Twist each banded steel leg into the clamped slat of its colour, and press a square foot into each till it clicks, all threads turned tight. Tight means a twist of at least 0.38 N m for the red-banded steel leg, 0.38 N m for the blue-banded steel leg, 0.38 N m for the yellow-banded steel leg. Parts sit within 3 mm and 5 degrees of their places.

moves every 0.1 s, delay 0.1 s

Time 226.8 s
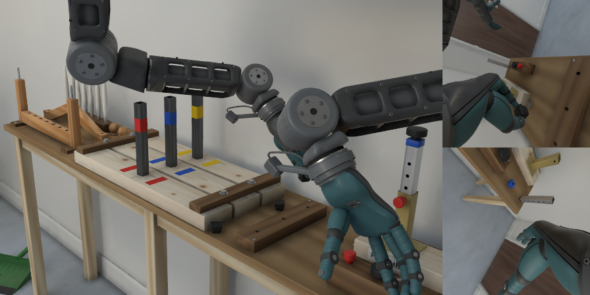C519 R547592387490564424589540523096t515488623i521606624m504606625r487607622e614528434 L545599516546587518465500594010t515470624i515435625m507455563r490457556e432540514

L477467534500493500500
L476472537500494500500
L475478540500494500500
L474482542500494500500
L474485543499495500500
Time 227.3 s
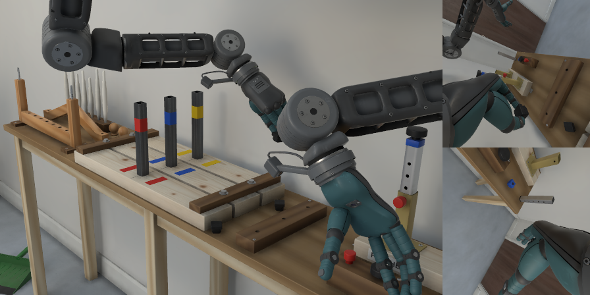C519 R547592387490564424589540523096t515488623i521606624m504606625r487607622e614528434 L532585536544587524454499589010t515470624i515435625m507455563r490457556e419534520

L474486544499495500500
L474487544500495500500
L473488544500495500500
L473488544500495500500
L474487544501495500500
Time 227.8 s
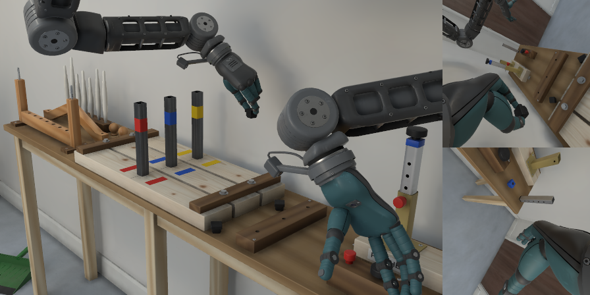C519 R547592387490564424589540523096t515488623i521606624m504606625r487607622e614528434 L517577560542587527446500584010t515470624i515435625m507455563r490457556e410527526

L474487544500495500500
L474488544500495500500
L474488544500495500500
L473489543500495501500
L471493542500494501500
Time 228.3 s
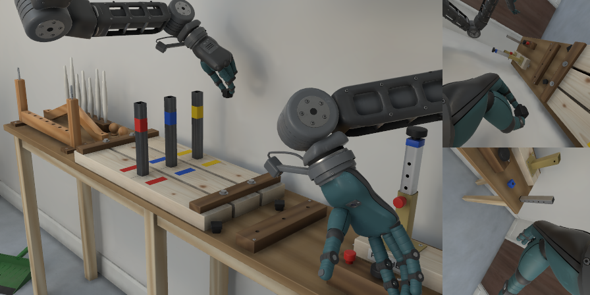C519 R547592387490564424589540523096t515488623i521606624m504606625r487607622e614528434 L502570583539587530439500579010t515470624i515435625m507455563r490457556e406521531

L470497542500494500500
L469503538501494500500
L471506534501495500500
L476506526500496500500
L484505518500497500500
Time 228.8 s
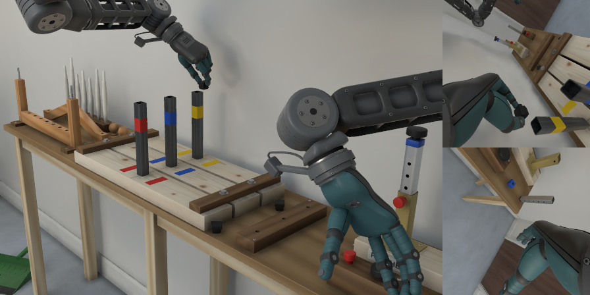C519 R547592387490564424589540523096t515488623i521606624m504606625r487607622e614528434 L487571602536587534431500573010t515470624i515435625m507455563r490457556e406518534

L492503509
L498501503500499501500
hold
hold
hold
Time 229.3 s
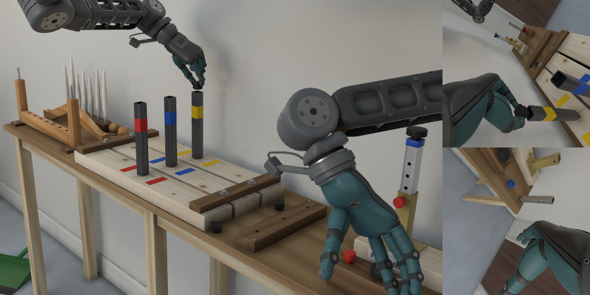C519 R547592387490564424589540523096t515488623i521606624m504606625r487607622e614528434 L485572605535587535430500571010t515470624i515435625m507455563r490457556e406518534

L499501500500501500500
L499502500500502500500
L500503500500502500500
L500504500
L500505500
L500505500
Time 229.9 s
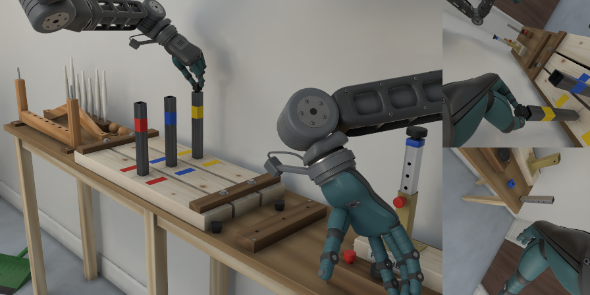C519 R547592387490564424589540523096t515488623i521606624m504606625r487607622e614528434 L484574605536587534431500573010t515470624i515435625m507455563r490457556e407518534

L501505500
L500505500
L500505500
L500504500
L500503500
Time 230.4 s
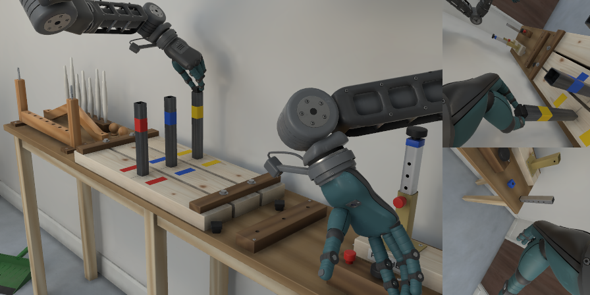C519 R547592387490564424589540523096t515488623i521606624m504606625r487607622e614528434 L484576605536587534431500573010t515470624i515435625m507455563r490457556e408519534

L500501500
Lt501481494r500499500
hold
Lt500485496i502514496
Lt500495499i501505499r500501500
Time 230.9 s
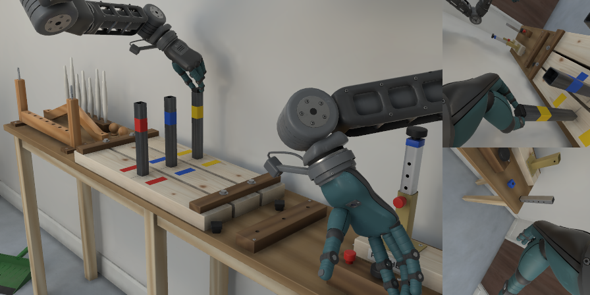C519 R547592387490564424589540523096t515488623i521606624m504606625r487607622e614528434 L484577605536587534431500573010t515470624i515435625m507455563r490457556e408519534

L500499500t500501500i500499500r500501500
Lt501503500i500497500
Lt501505500i500495500
hold
Lt500503500i500498500m500501502r500501502
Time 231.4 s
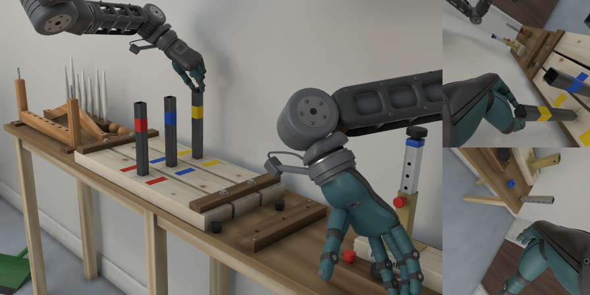C519 R547592387490564424589540523096t515488623i521606624m504606625r487607622e614528434 L484576605536587534431500573016t515474624i515431625m507455563r490458556e408519534

Lm500501506r500501505
Lm500502507r500501506
Lt500501500i500499500m500501507r500501506
L500499500m500500505r500501505
L500494500r500501504
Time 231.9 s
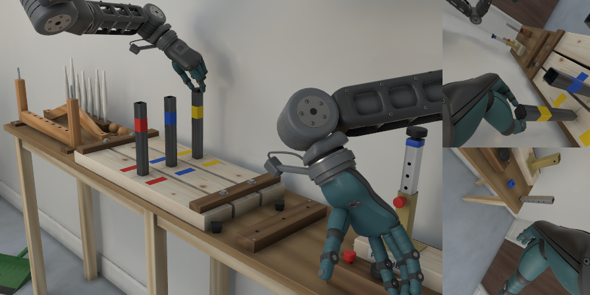C519 R547592387490564424589540523096t515488623i521606624m504606625r487607622e614528434 L484576605536587534431500573018t515477624i515429625m507457571r490459563e408519534

L499490501
L496492504m499499502
L494496507
L491499510
L491501510
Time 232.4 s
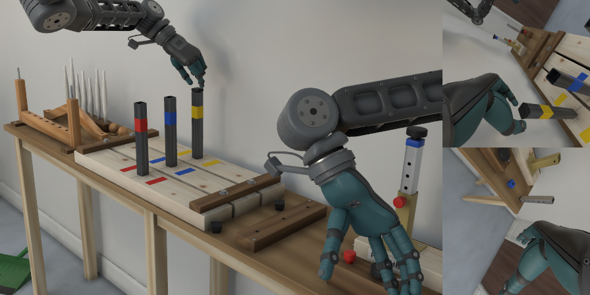C519 R547592387490564424589540523096t515488623i521606624m504606625r487607622e614528434 L483573607536587534431500573019t515477624i515429625m506456574r490460566e408517535

L494504506
L498506501
L499508499
L498511498i500501500
L498514498
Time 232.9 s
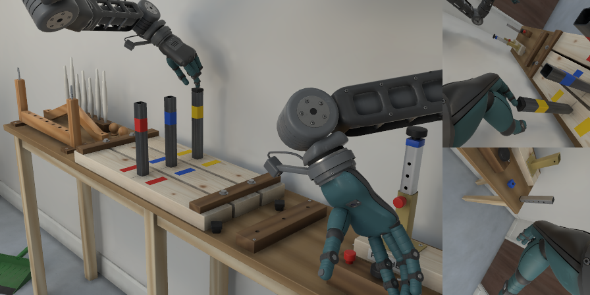C519 R547592387490564424589540523096t515488623i521606624m504606625r487607622e614528434 L480574609537587534432500573020t515477624i514428625m506456574r490460566e408517536

L498517497
L498519496
L499519496i502503501
L499520496
Li502504501
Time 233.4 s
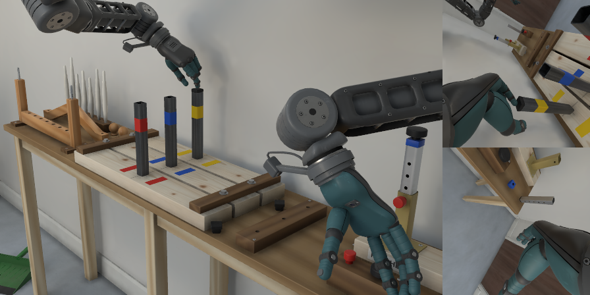C519 R547592388490564424589540523096t515488623i521606624m504606625r487607622e614528434 L480575609539586534432502573020t515477624i514428625m506456574r490460566e409518535

hold
hold
L500508497i503505501
L503497497
L513486488501497504500
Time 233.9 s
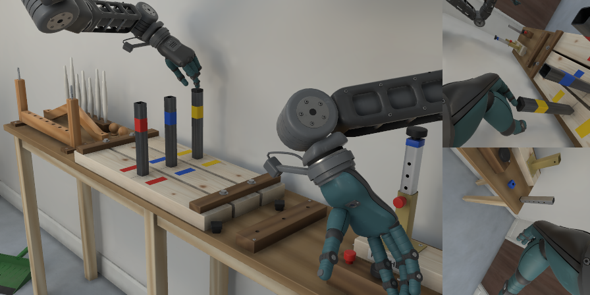C519 R547592387490564424589540523096t515488623i521606624m504606625r487607622e614528434 L481574609538587533432502573019t515477624i516431626m506456574r490460566e408518536

L523478477500495502500
L531485466499492501500i499498500
L535498460498489502500t500501500i499497499
L536509457498489502500i498497499
L534513458498489501500i499498500
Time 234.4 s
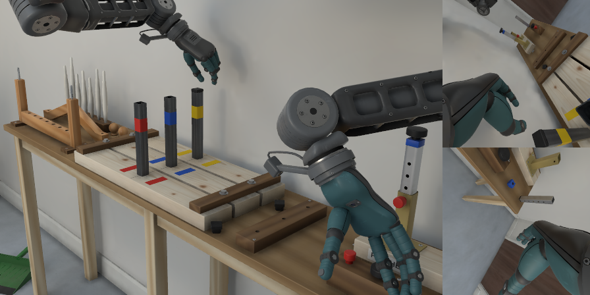C519 R547592387490564424589540523096t515488623i521606624m504606625r487607622e614528434 L496570591528589537421500561020t515478624i516430625m506456574r490460566e403520528

L532517458498489500500i499498500
L530520458498490500500t500501500
L529522458497490501500
L530522459497490501500i500499500
L530522458498490501500t500501500
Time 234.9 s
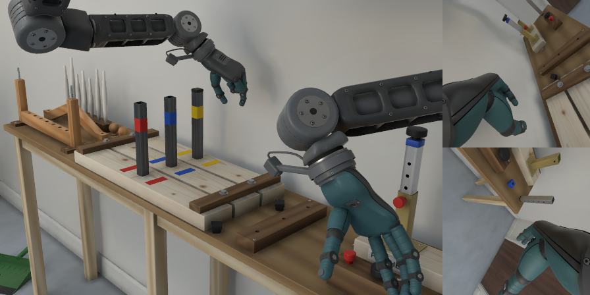C519 R547592387490564424589540523096t515488623i521606624m504606625r487607622e614528434 L513581569520591537411501545021t515478624i515428625m506456574r490460566e407529519

L530522458498490501500t500501500i500499500
L529522458498490501500
L529522459498490501500t500501500i500499500
L529525461498489501500t500501500
L528529463498489501500i499499500
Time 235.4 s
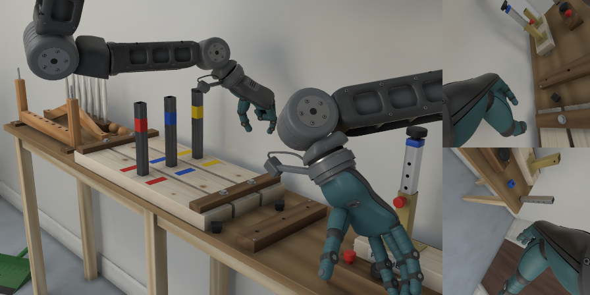C519 R547592387490564424589540523096t515488623i521606624m504606625r487607622e614528434 L528594547511593536403501526023t515479624i516427625m506456574r490460566e419540503

L524536469498490501500t500501500
L520542477499491501500
L514546487499492501500
L510545494499494501500
L505537500499496501500
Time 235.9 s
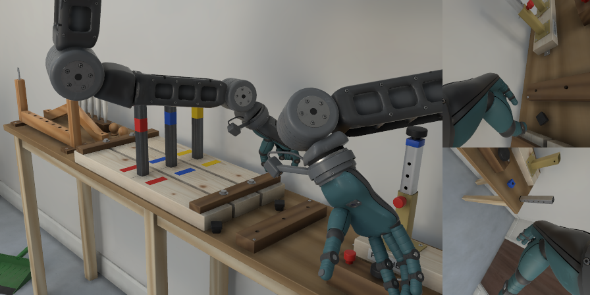C519 R547592387490564424589540523096t515488623i521606624m504606625r487607622e614528434 L538616537503594534401500510024t515480624i515426625m506456574r490460566e434545490

L502526503500497500500
L500513503
L499504501
hold
hold
L500507501499501500500
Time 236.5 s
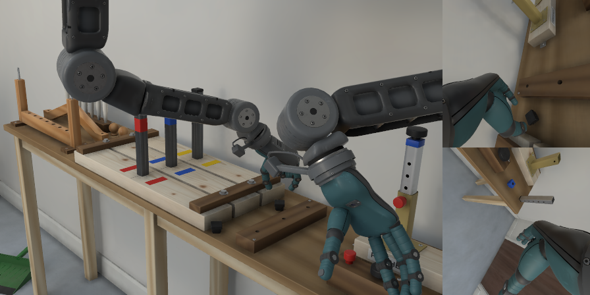C519 R547592387490564424589540523096t515488623i521606624m504606625r487607622e614528434 L538623538502594534400500507024t515480624i515426625m506456574r490460566e437546490

L500514503t500499500i500501500
L500519505500502500500
L501521504
L500518504
L500513502
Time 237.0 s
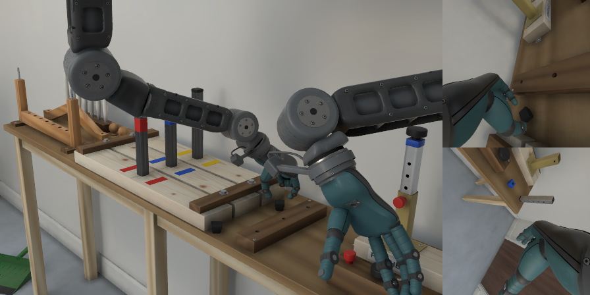C519 R547592387490564424589540523096t515488623i521606624m504606625r487607622e614528434 L538632539503594534400500510023t515479624i515427625m506456574r490460566e440546495

L500507501
hold
L500500500
Lt500495500i500506500
Lt500489500i500512500
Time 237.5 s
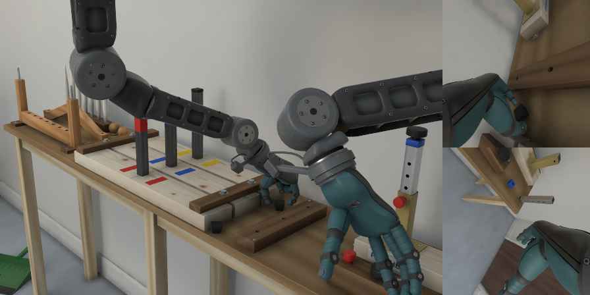C519 R547592387490564424589540523096t515488623i521606624m504606625r487607622e614528434 L538634540503594534400500510019t515477624i515429625m506456574r490460566e441546496

Lt500489500i500512500
Lt500497499i500503499
Lt501492498i502508497m500500498r500500499
Lt502485495i503515494m500500497r500500497
Lt502481494i503518494
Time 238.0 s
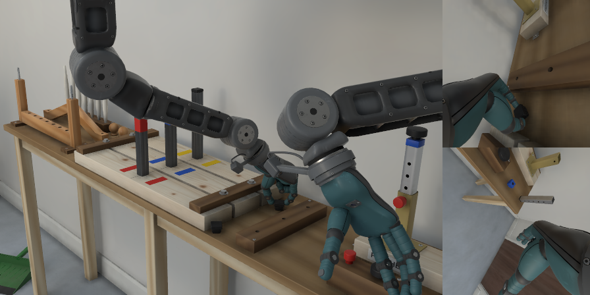C519 R547592387490564424589540523096t515488623i521606624m504606625r487607622e614528434 L538634540503594534400500510011t515472624i516436625m506456573r490460565e441546496

Lm500500497r500500497
Lm500500497r500500497
Lm500500497
Lm500500497r500500497
L500498500
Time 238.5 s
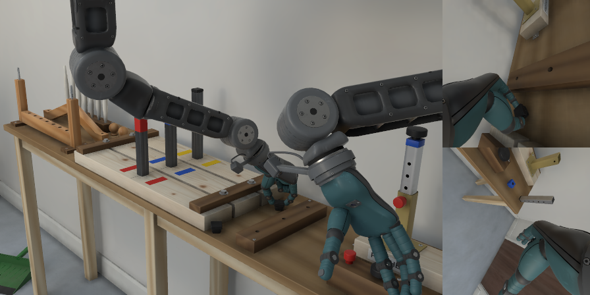C519 R547592387490564424589540523096t515488623i521606624m504606625r487607622e614528434 L538634540503594534400500510010t515471624i516436625m506456568r490460560e441546496

L500491499m500500497r500499497
L499483497e493500491
L498472497500501500500m500500497r500499498e487500490
L495462499500502500500
L489456509500505500500m500499497r500499499
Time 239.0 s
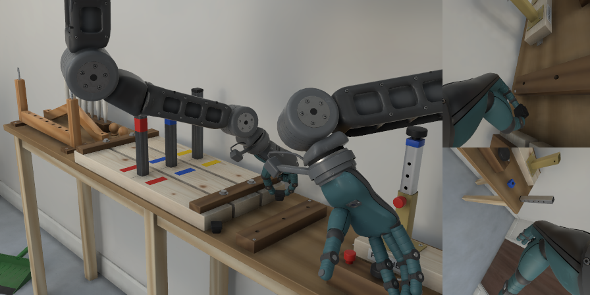C519 R547592387490564424589540523096t515488623i521606624m504606625r487607622e614528434 L537622539504594534401500511010t515471624i516436625m506456565r490459557e436546493

L484455516500508500500
L481455521500509500500
L479456522500510500500r500499499
L475458522500510501500
L471461523499510501500
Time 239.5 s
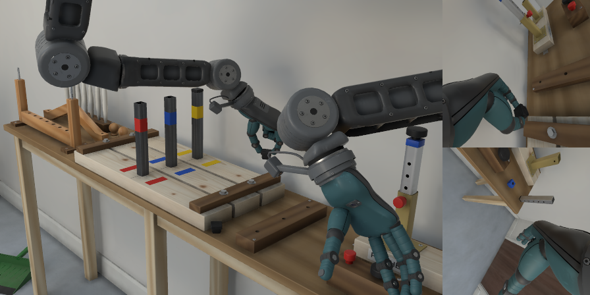C519 R547592387490564424589540523096t515488623i521606624m504606625r487607622e614528434 L527598549509594533404500528010t515471624i516436625m506455562r490457556e419539508

L467465523499510500500e469478524
L464468524500510500500
L461472523500510500500
L458475523499510500500
L456478523499510500500
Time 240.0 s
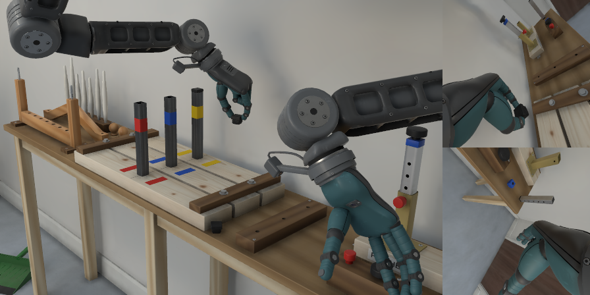C519 R547592387490564424589540523096t515488623i521606624m504606625r487607622e614528434 L507581560515594531411499546010t515471624i516436625m506455562r490457555e401525519

L456479523500509500500
L456480523500509500500
L456481523499510500500
L456486527499510500500t503482494
L458492530500509500500
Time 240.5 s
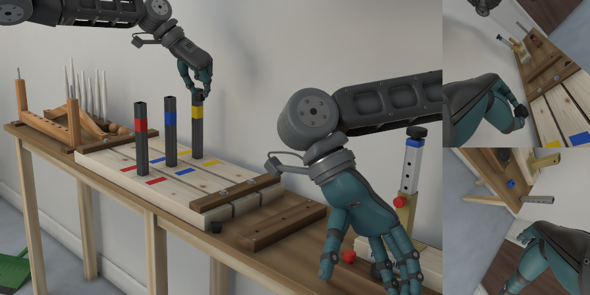C519 R547592387490564424589540523096t515488623i521606624m504606625r487607622e614528434 L483571573521594527421500561010t515471624i516436625m506455562r490457555e389510522

L462499532500508500500
L467504532500507500500
L475506526500505500500
L483505518500504501500
L492503509
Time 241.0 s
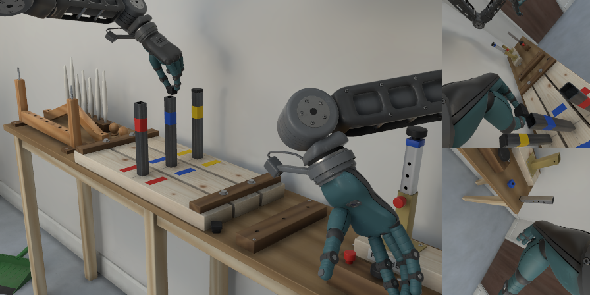C519 R547592387490564424589540523096t515488623i521606624m504606625r487607622e614528434 L468572587524594524429500570010t516470624i516435625m506455562r490457555e390509526

L498501503
hold
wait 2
L501501501500502500500
L501502502500505500500
hold
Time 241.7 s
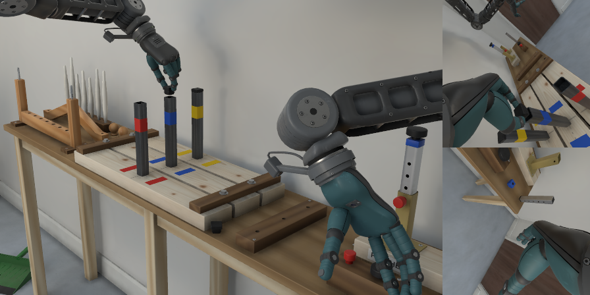C519 R547592387490564424589540523096t515488623i521606624m504606625r487607622e614528434 L467572588524594524430500572010t516470624i516435625m506455562r490457555e391509527

L500502501
L500503500
L501504500
L500504500
L500505500
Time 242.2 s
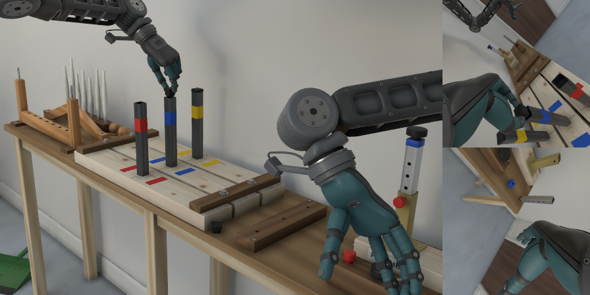C519 R547592387490564424589540523096t515488623i521606624m504606625r487607622e614528434 L467574589525594523432499573010t516470624i516435625m506455562r490457555e392510527

L500505500
L500505500
L500505500
L500504500
L500502500t501483495i502518494
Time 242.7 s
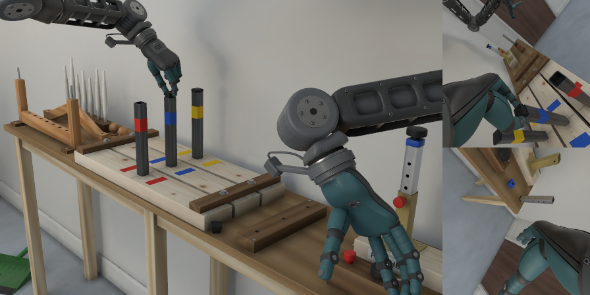C519 R547592387490564424589540523096t515488623i521606624m504606625r487607622e614528434 L467576589525594523432500573010t517470624i516435625m506455562r490457555e393511527

L500501500
hold
L500500500
Lt501487496i502513496
Lt500495499i500505499
L500499500t500501500i500499500
Lt500503500i500497500
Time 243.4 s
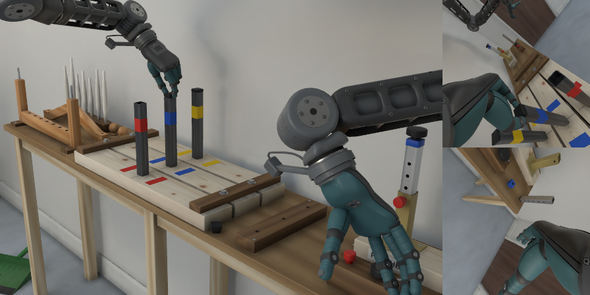C519 R547592387490564424589540523096t515488623i521606624m504606625r487607622e614528434 L467577589524594523432499573011t516471624i515435625m506455562r490457555e393511527

Lt500504500i500496500
hold
Lt500503500m500501502r500501502
Li500499500m500501507r500501505
Lt499502500i500499500m500502507r500501505
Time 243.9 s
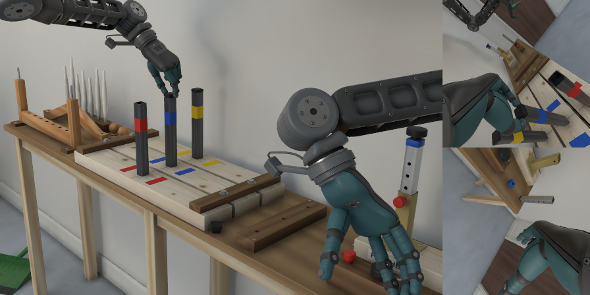C519 R547592387490564424589540523096t515488623i521606624m504606625r487607622e614528434 L467577589524594523432499573017t516476624i515431625m506455563r490458556e393511527

Lm500501507r500501505
L500499500i500499500m500501504r500501505
L500494500m500501503r500501505
L499489501m500500502
L496491504m500499502
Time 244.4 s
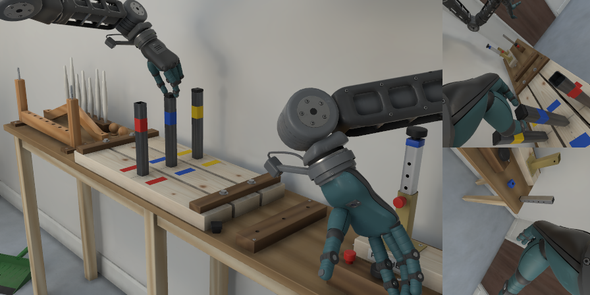C519 R547592387490564424589540523096t515488623i521606624m504606625r487607622e614528434 L467575589524594523432499573019t515477624i515429625m506458572r490459565e392510527

L493496506
L490499508
L489501509m500499501
L493504506
L498507502
